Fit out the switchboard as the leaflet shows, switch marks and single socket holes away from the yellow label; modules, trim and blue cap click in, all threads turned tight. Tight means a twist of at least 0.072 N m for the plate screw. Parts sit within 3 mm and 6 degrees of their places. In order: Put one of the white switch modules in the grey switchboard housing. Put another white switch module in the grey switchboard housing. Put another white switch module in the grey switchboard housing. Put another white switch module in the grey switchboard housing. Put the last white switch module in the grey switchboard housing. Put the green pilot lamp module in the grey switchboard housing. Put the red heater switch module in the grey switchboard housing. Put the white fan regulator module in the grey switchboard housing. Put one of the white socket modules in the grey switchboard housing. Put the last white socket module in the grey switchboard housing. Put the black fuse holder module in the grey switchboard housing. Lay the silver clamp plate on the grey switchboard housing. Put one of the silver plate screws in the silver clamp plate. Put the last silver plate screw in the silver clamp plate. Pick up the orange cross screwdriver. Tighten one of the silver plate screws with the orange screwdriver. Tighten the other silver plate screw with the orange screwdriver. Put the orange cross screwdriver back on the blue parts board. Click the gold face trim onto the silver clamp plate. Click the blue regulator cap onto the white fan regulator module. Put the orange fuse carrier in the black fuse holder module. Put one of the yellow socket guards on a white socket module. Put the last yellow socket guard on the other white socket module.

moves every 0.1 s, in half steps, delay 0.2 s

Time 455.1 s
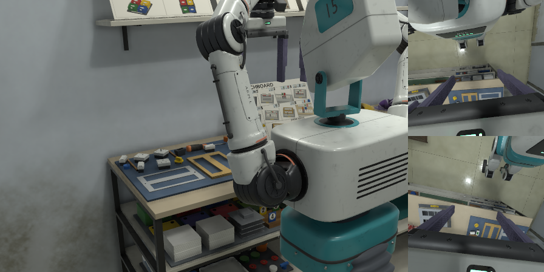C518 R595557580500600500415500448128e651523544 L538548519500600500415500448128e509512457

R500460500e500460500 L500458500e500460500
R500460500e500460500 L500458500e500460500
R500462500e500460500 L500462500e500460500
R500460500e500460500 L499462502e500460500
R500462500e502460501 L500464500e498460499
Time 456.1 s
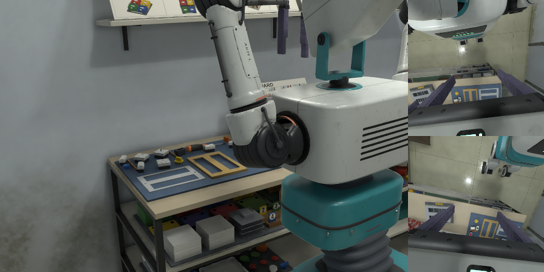C518 R595540580500600500415500448128e652505544 L538531519500600500415500448128e509493456

hold
hold
B504500500
B515500499
B529500497
B541500496
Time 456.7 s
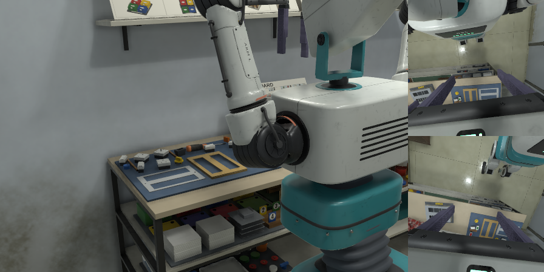C518 R594540582500600500414500448128e651505546 L538531520500600501415500448128e507493459

B550500496
B557500495
B561499494
B562499494
B559500495
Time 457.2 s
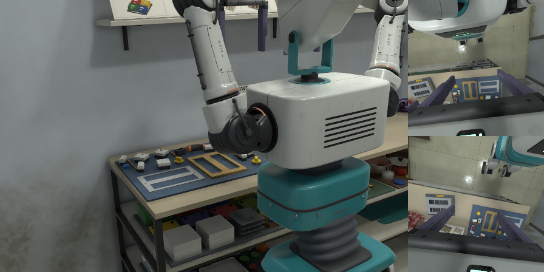C518 R581540606500600500414500450128e638505569 L524531546500600500414500450128e493493484

B553500495
B544500496
B534500497
B522500498
B509500500
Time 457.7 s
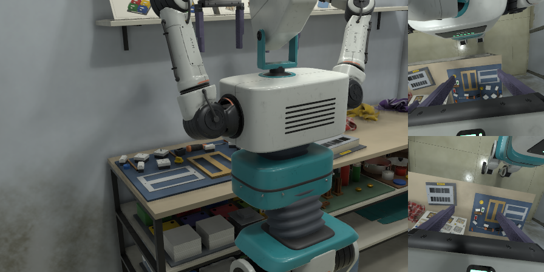C518 R570540630500600500413500451128e626505591 L511531571500600500413500451128e480493509

B500500508
B498500522
R499498498 B499500537
B501500550
R495502503 L496500501 B501500560
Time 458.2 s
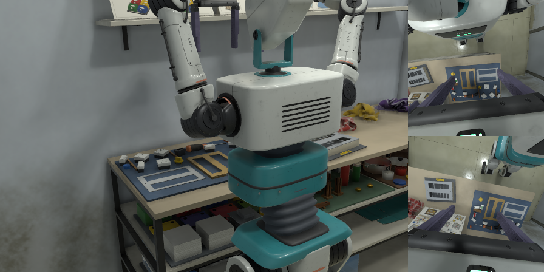C518 R562540631500600500416500446128e620505597 L507531569500600500416500446128e479493506

R498500499 B501500567
L499500498 B500500570
B500500570
L500500500 B500500566
B500500559
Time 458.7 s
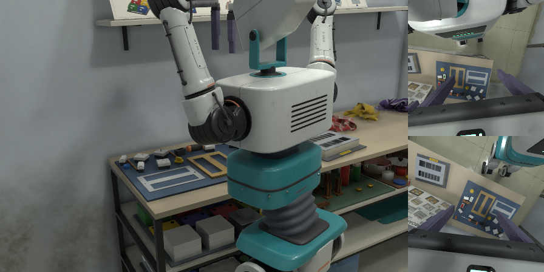C518 R531540629500600500432500427128e596505610 L493531555500600500432500427128e482493487

B500500548
B500500535
L501500502 B500500520
R501500502
R503500503
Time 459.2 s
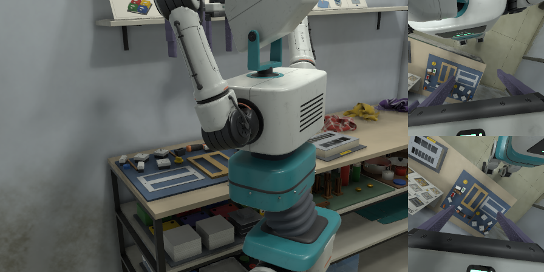C518 R512540624500600500445500417128e579505615 L487531544500600500445500417128e487493475

hold
hold
hold
hold
hold
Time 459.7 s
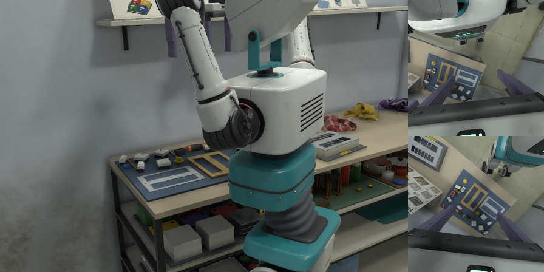C518 R512540624500600500445500417128e580505615 L487531545500600500445500417128e487493475

hold
R502500501
R505500504499502502500
R514498510499504502500
R522498517499506504500e526504503
R529498523498508506500e537504502
R536500527496510507500e546510505
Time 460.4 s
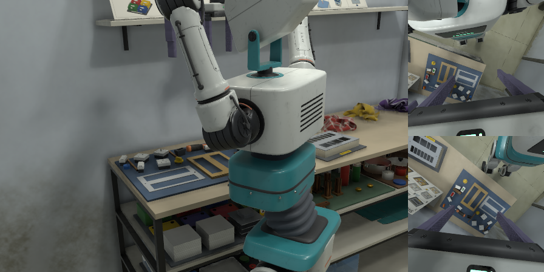C518 R514540626499600500443499418128e583505616 L487531545500600500445500417128e487493475

R544504529495510509500e554514507
R550508531495512511500e560520507
R553512532492512512500e564528508
R554518530490512514500e568534509
R553526525487510515500e570542511
